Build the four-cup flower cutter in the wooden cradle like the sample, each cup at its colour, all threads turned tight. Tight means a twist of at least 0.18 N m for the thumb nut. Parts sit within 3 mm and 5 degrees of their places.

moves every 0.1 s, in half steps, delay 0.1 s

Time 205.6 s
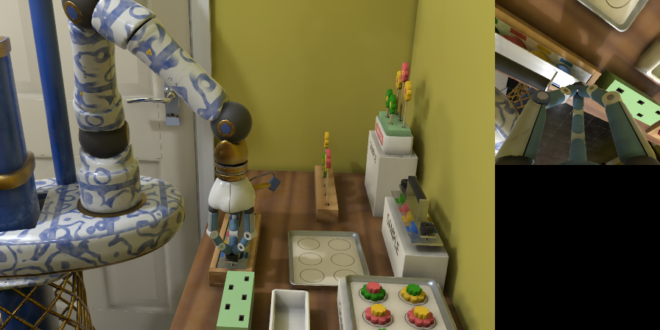C522 R492633473500600500482500402004t500490647i508506646m492506647e432520493

R498508500498612502500i504506502m493498502
R498506500500612500500t500499500i505506502
R498506502500612500500
R498508502500596500500
R500508502500554502500
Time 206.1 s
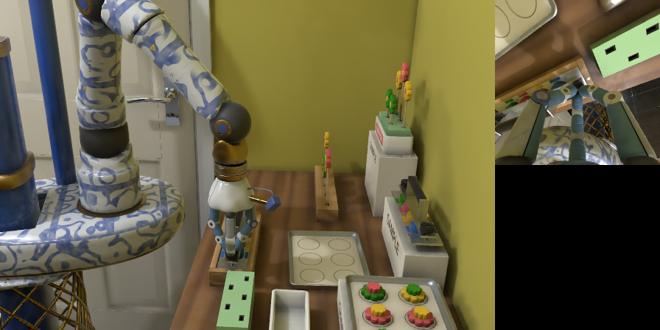C522 R492633473500600500407500463005t500490646i509507646m491505647e435518499

R500506500500520502500i503504503
Rt500500501
Rm494500503
R500496500500496500500
R500490502500486500500m495501502e487498499
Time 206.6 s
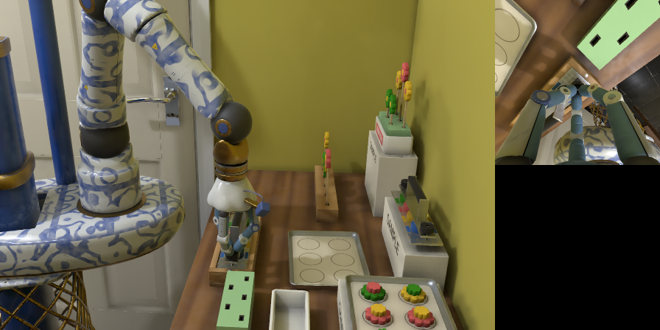C522 R492633473500600500401500485006t500490647i509506647m490504647e436518500

R499482504500470498500t500496500i506504501m494504501e477500491
R498478502500448498500t500490499i507502498m495506498e466504477
R500480500500424500500t500487500i509502498m494507498e466508468
R502488498502404500500t500490500e474512467
R500496498502396500500i504501499
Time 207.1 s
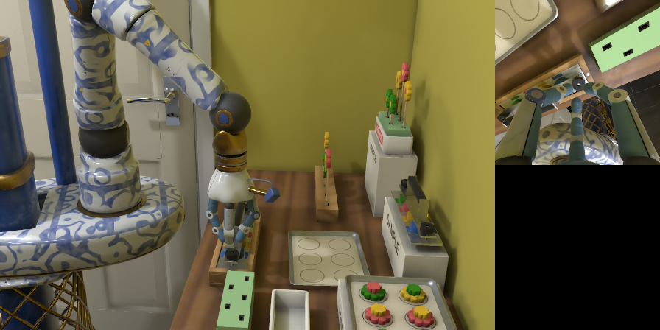C522 R492628473500600499414500448024t500481647i517511647m482509647e430518496

R500500500502392500500
R500502500500390500500
R500500500500390500500
R500500500502390500500
R500500500502390500500
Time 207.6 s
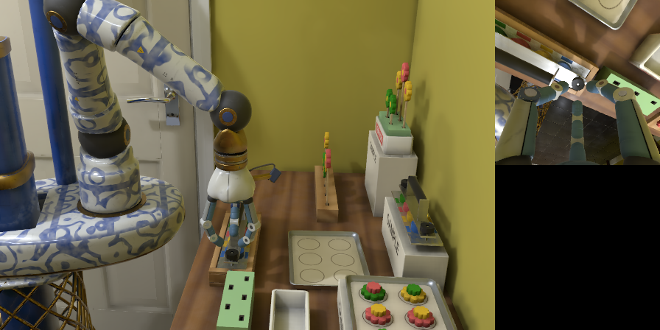C522 R492628473500600499497499400032t500476647i521512646m479512647e424523487

R500500500500390500500e482526465
R500500500500392500500
R500500500500390500500
R500500498502390500500
R500500500500406500500
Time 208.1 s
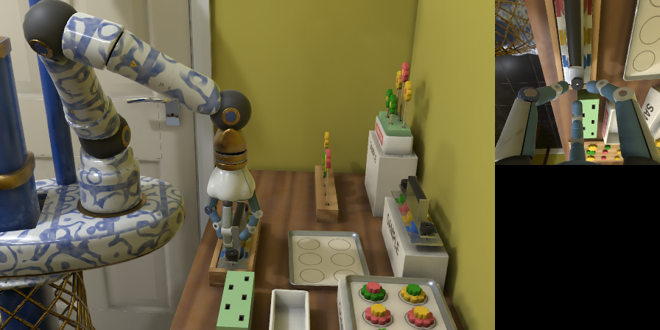C522 R492628473500600500584500445032t500476647i521512646m479512647e418531476

R500500500500448500500
hold
hold
R500518500
R500534500
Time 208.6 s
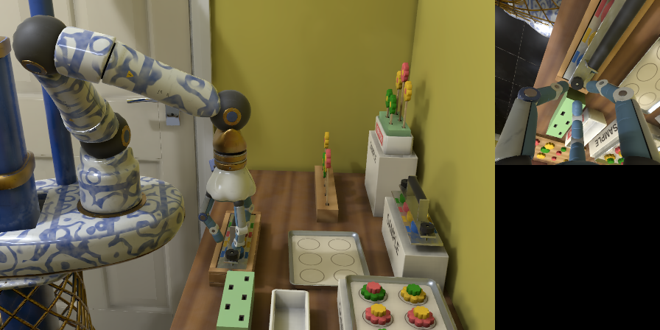C522 R492628473500600500599500486032t500476647i521512646m479512647e416536471

R500538500
R500532500t500503500i498499500m503498500
R498518500t500506500i496498500m505497500
Rm505497500
R500500500t500506500i496498500m506497500
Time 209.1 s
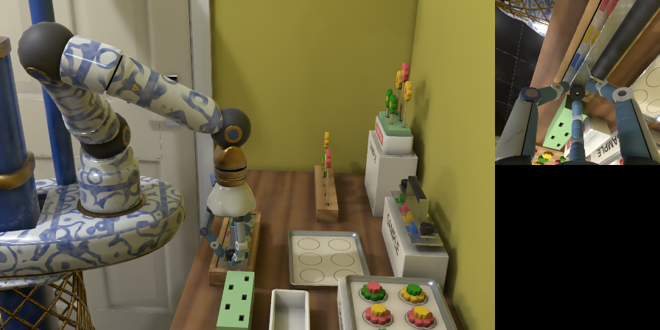C522 R492636473500600500599500485028t500478647i520511646m481511647e419538469

Rt500506499i496498500m506497499
Rt500501499i496498500m501500499
Rt500510495i489494494m513493493
Rt500519490i478487486m524486485
R500500500500504500500t500523487i474485481m528484480
R500498500500528500500t500518491i479489487m523486485
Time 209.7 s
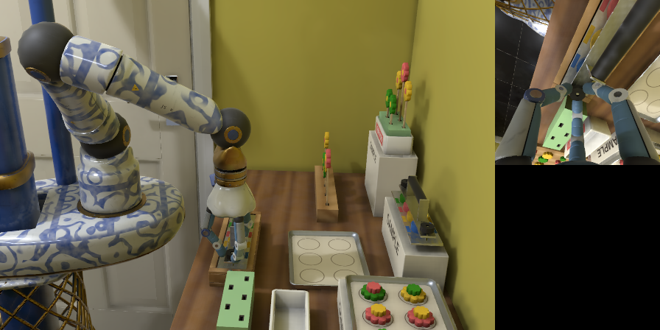C522 R492636473500600500599500485019t500483646i516508646m484509647e419538469

R500498500500554500500
R500498500500566500500
R500498500500570500500i478491487e511478520
R500498500500570500500
R500500500500568500500
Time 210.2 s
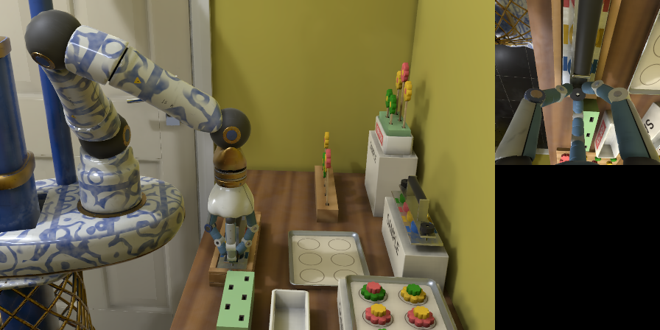C522 R492636473500600500582500443018t500484646i516507646m486510646e421533473

R500498502500568500500i477493487m521483485
R500498502500566500500t500520490i474491485m523481483
R500498500500540500500t500522488i471490482m526480480
R500498500500514500500t500524486i469489479m529478477
hold
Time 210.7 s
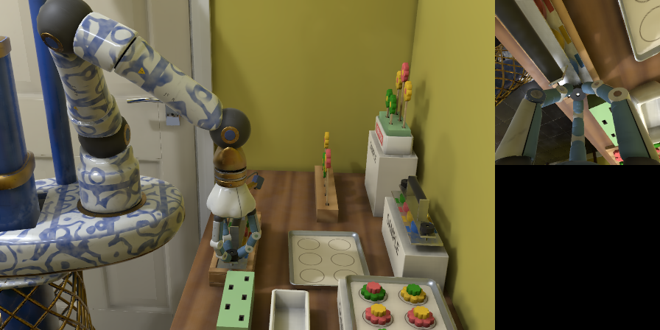C522 R492636473500600500540500408018t500484646i516507646m486510646e424528479

Ri468489479m528478477
Rt500518490i476490485m523483484
R500498500500502500500t500506497i491497496m508493496
Rt500499500i501500500m499500500
Rt500499500i501501500m499501500
Rt500499500i501501500m498501500
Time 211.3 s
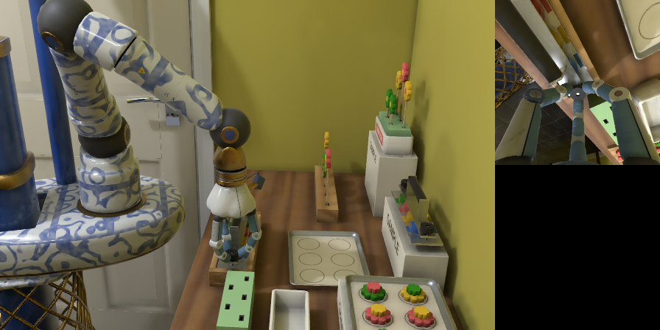C522 R492636473500600500539500408021t500482647i518507646m485511647e424528479

R500500500t500498500i501501500
Rt500495500i503503500m496502500
Rt500495500i503504500m496501500
Ri502503500
Ri500502500m498499500
R500500500500494500500
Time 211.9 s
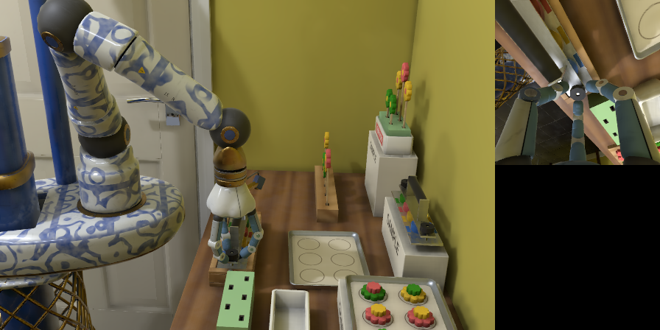C522 R492636473500600500538500408032t500476647i522511646m480513647e424528479

R500500500500462500500
R500498500500426498500
R500498500500410498500
R500500500500408500500
R502500500500408500500
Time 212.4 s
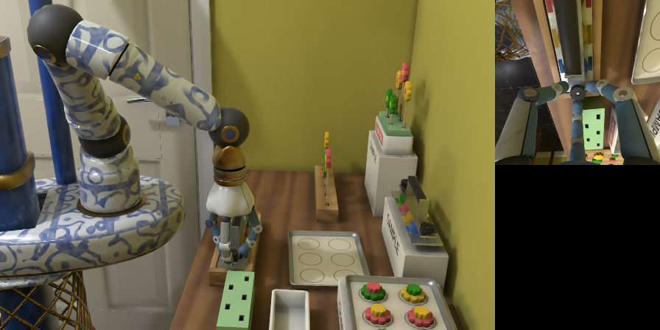C522 R492636473501600500580499440032t500476647i521512646m479512647e421532475

R502500498500414500500t500503500i498499500m503498499
R500500500500446500500t500505500i496498500m505497499
R500500500500480500500t500505500m505497500
Rt500505500i496498500m504498500
R500500500t500500499i496498500m504498500
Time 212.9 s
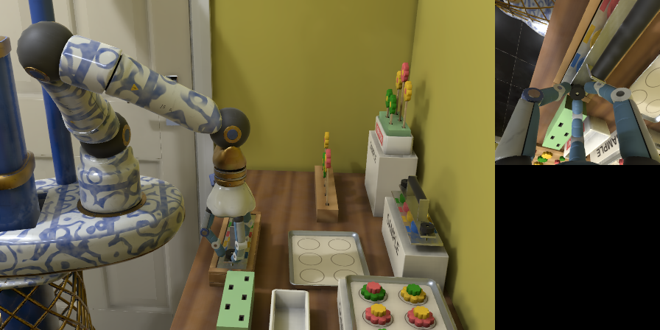C522 R492636473501600500599499486024t500480647i518510646m483510646e419538469

Rt500499500m500500499
Rt500506497i494497497m507496496
Rt500517493i483490490m518489489
Rt500524487i475485482m527484481
Rt500519491i479488487m522487486
R500498500500504500500
R500498500500528500500t500518491i479488487m524486485e503494505
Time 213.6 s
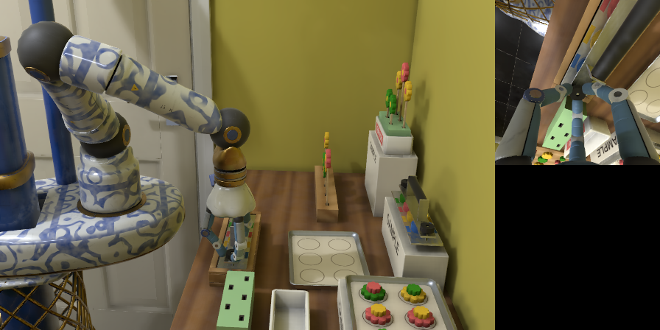C522 R492636473501600500599499486018t500483646i515508645m485509646e419538469

R500498500500554500500t500521489i476487484m526484482
R500498500500568500500
R500498502500570500500t500518491i476492486m520483486
R500500502500570500500t500519490i473494485m520480485
R500500500500568500500t500521488i469494482m521477482
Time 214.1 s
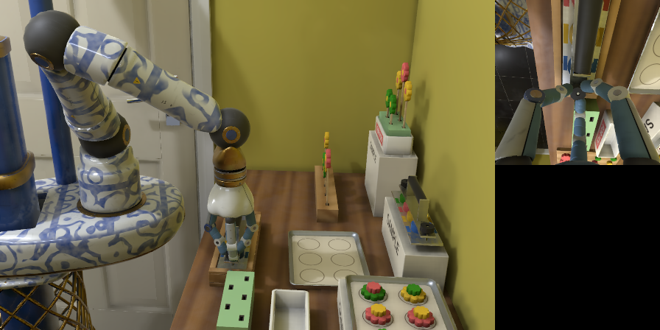C522 R492636473500600500582500443018t500484646i518504645m489512645e421533473

R500498500500568500500t500523487i466493479m524475479
R502498500500566500500m523475479
R502498500500542500500i466494479m523474479
R500498500500516500500i465495479
Ri465496479m522472478
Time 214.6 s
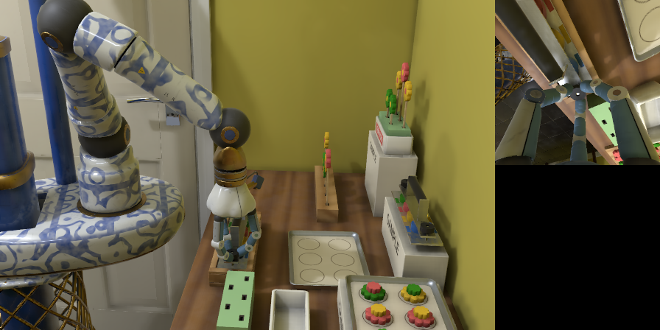C522 R492636473500600500540500408018t500484646i517503645m489513645e424528479

hold
Ri465497479m522471478
hold
Rt500512494i480497491m514485490
Rt500501500i500499500m501500500
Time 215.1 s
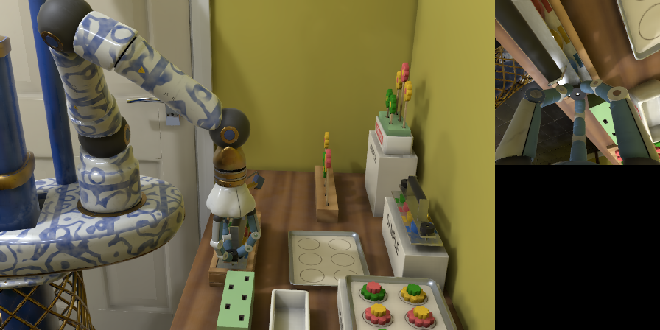C522 R492636473500600500539500408018t500484646i517504645m488512646e424528479

Rt500499500i501500500m500501500
Rt500499500i501501500m499501500
Rt500498499i501501499m498500499
Rt500498499i501501499m498500499
Rt500495500i503505500m494500500
R500500500i502506501m493499501
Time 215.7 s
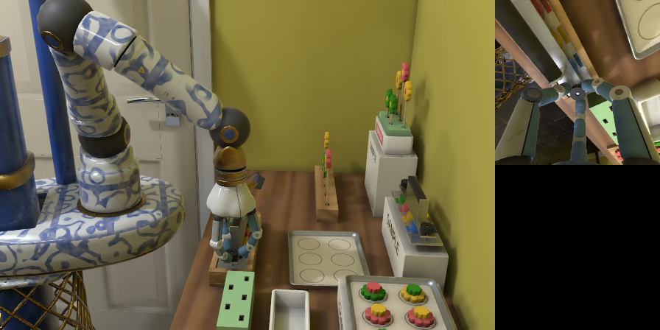C522 R492636473500600500539500408024t500480646i520505645m486514646e424528479

Ri501506501
hold
Rm499499500
hold
hold
R500480500i500501500
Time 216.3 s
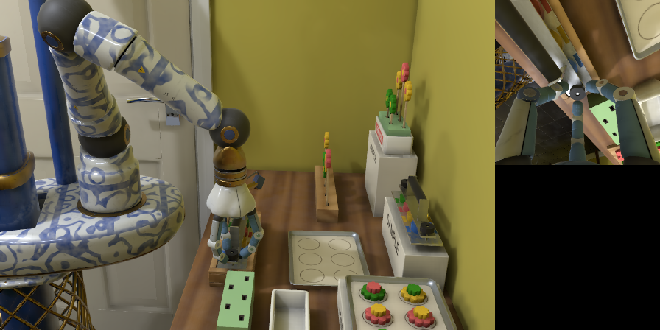C522 R492636473500600500539500408032t500476646i521511646m479512647e424528479

R501458504
R503440522
R504434544
R507454578
R512480608e512476546
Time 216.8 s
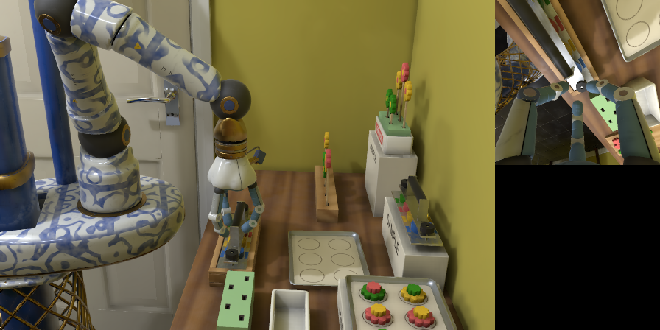C522 R493624478501600499539499408032t500476646i521512646m479512646e421523487

R515496622502502502500
R511500623
R509500617
R511502606500502500500
R509512588e534494525
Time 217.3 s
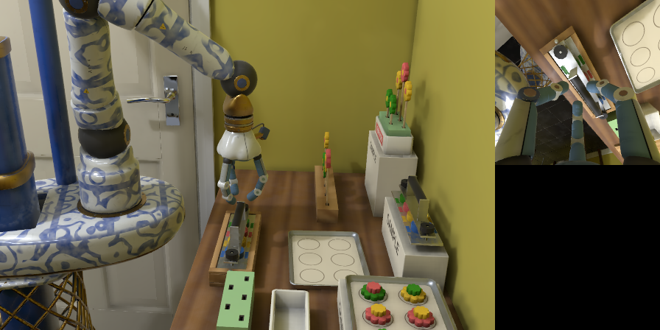C522 R496622511500600499538499407032t500476646i521512646m479512646e427516500

R507520568e535500509
R505528540e531506499
R502530518e525508494
R501520506502500500500e515506493
R500506500e505502497
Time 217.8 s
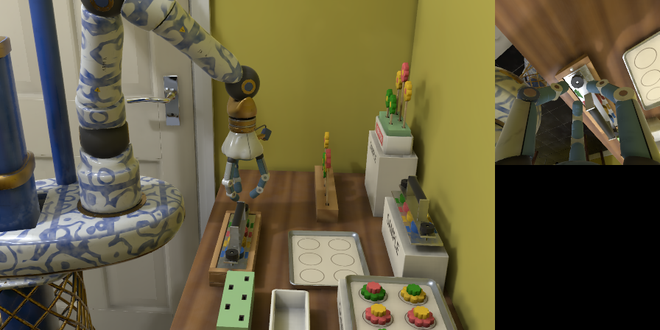C522 R498628524500600499537500407032t500476646i521512646m479512646e435516504

hold
hold
R502516502
R503532503
R502538502
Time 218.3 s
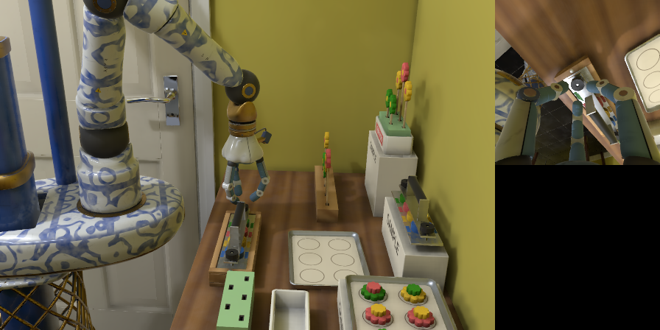C522 R498629524500600500537500407032t500476646i521512646m479512646e437517503

R500532502t500502500i498499500m502499500
R498518500t500504500i496498500m504497500
Rt500504500
Rt500504500i496498500m504497500
Rt500504500i496498500m504498500
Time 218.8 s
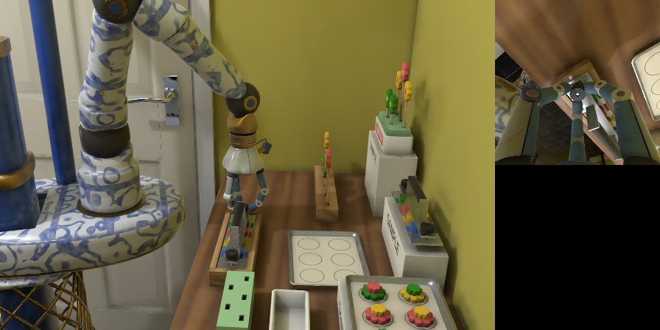C522 R498636524500600500537500407025t500480646i518510646m482510647e442519501

Rt500504500i496498500m504498500
Rt500504498i495497497m506497497
Rt500513493i483490490m518490489
Rt500522488i473484481m528484480
Rt500524486i471484479m529483478
R500498500500504500500
R502498500500520500500m529483478
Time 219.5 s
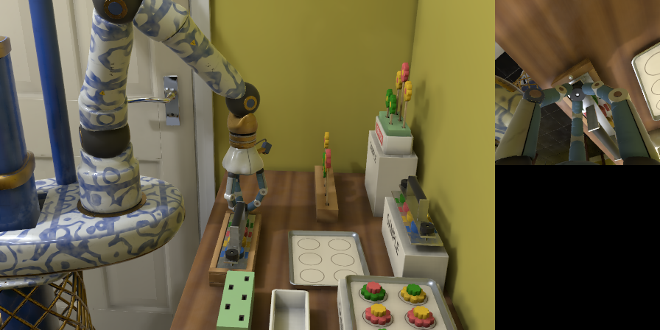C522 R498636524500600500537500407018t500483646i515508645m485508646e442519501

R502498500500536500500t500522487
R500498500500544500500i472487480
R500498500500546500500
R500498500500546500500i469490480m526479479
R502498500500546500500
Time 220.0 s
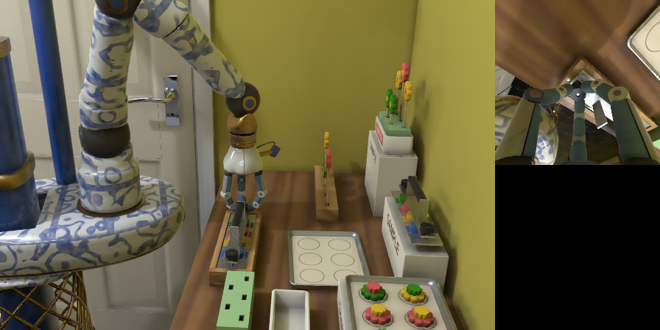C522 R498636524500600500503500400018t500484645i517504645m488512645e442517505

R500500500500548500500i468492480m524477479
R500500500498548500500
R500498500498546500500i467493480m524476479
R500498500500544500500
R500498500500534500500i467494480
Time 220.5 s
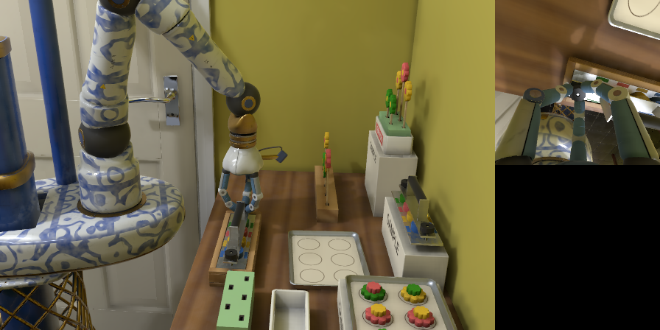C522 R498636524500600500461500408018t500484645i517505645m487511646e442516509

R500498500500522500500
R500498500500516500500i466495479m524475478
R500498500500516500500
R500498500500516500500
R500498500500516500500
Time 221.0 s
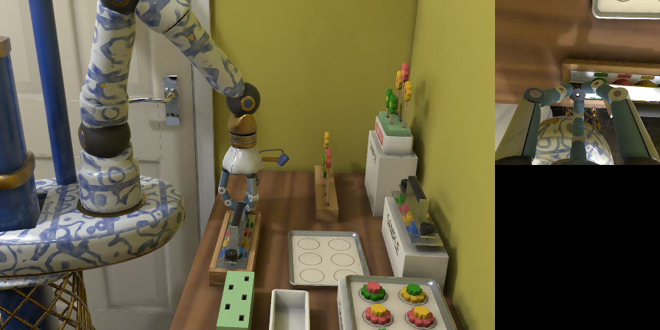C522 R498636524500600500446500416018t500484645i516506645m487511646e442516511

Ri466495479m524475478
hold
R500500500500502500500
Rt501521488m523474478
Rt501522487i476485482
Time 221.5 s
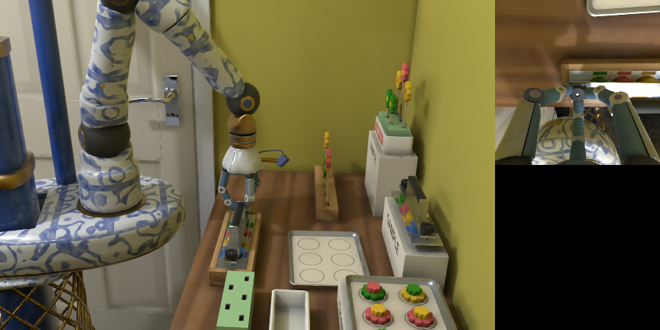C522 R498636524500600500440500420018t500483645i509514644m486510646e442515511

R500498500t500517491i482488488m521482484
Rt500506498i493496497m507493496
Rt500499500i500501500m500501500
Ri501501500m499501500
Rt500499499i501501499m498500499
Rt500498499i501501499m498500499
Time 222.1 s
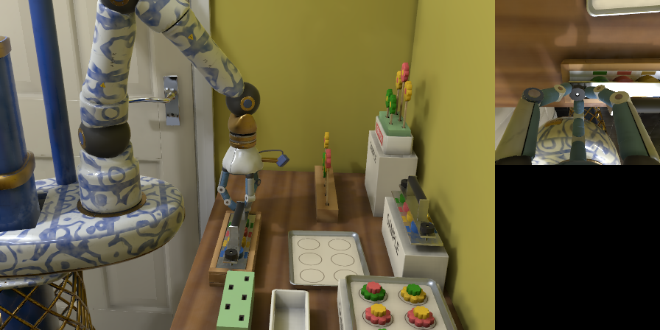C522 R498636524500600500440500420021t500481646i511515645m485511646e442515512

Rt500497500i502502500m497500500
Ri502502500
Rt500499500i502502500
Ri501502500
Ri501502500
hold
Ri500502500
R500496500
R500480500
R500458500t500497500i504501500m497502500
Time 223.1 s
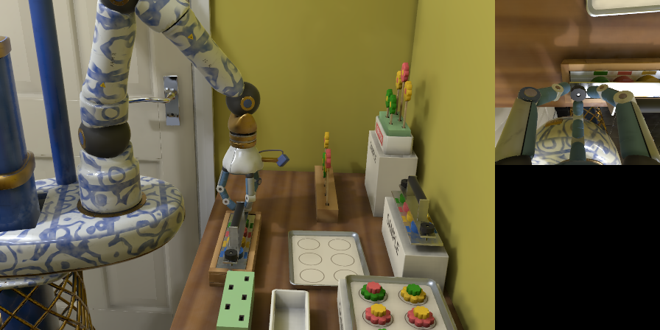C522 R498636524500600500440500420028t500479645i514517645m482512646e442515512

R500432500t500490501i512504501m491505500
R498416500t500485501i518503501m486507500
R500412500t500487501i515502501
R500416500i509500501e461494601
R500428502i503499501
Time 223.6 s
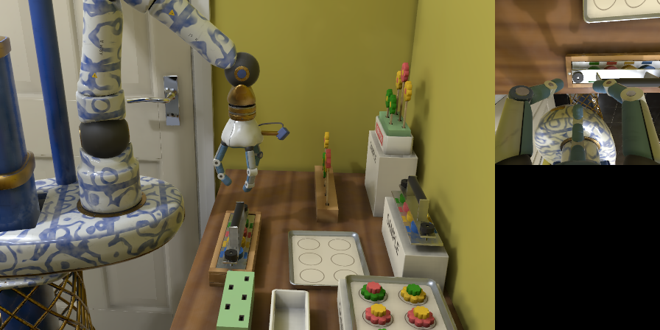C522 R498618524501600500439500420054t500465646i529520646m470518646e430511529

R498444502
R500468500
Ri500499500
hold
hold
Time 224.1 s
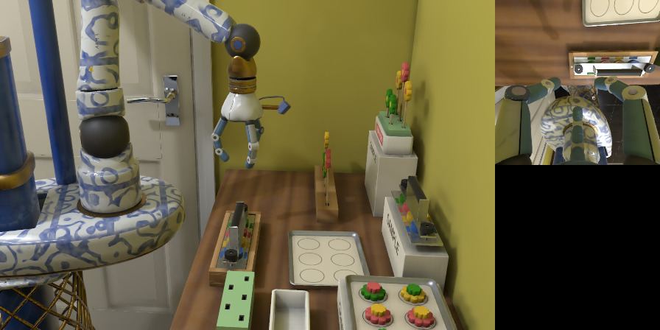C522 R498606524500600500440500420059t500462646i532519647m467519646e425511542

hold
hold
hold
hold
hold
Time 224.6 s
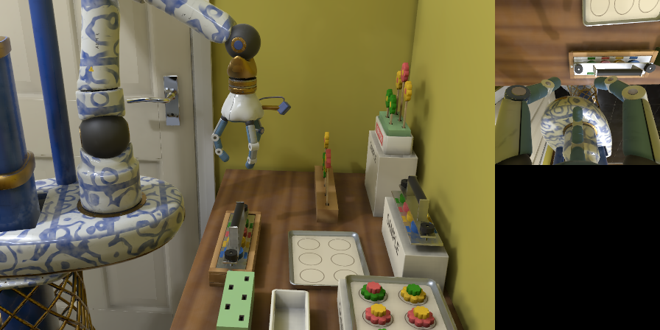C522 R498606524500600500440500420059t500462646i533519647m467519646e425511542

hold
hold
hold
hold
hold
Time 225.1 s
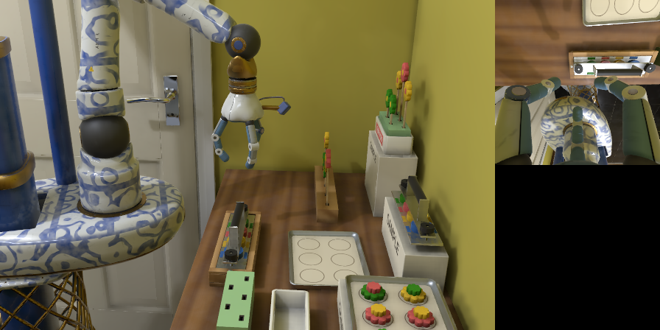C522 R498606524500600500440500420059t500462646i533519647m467519646e425511542

done
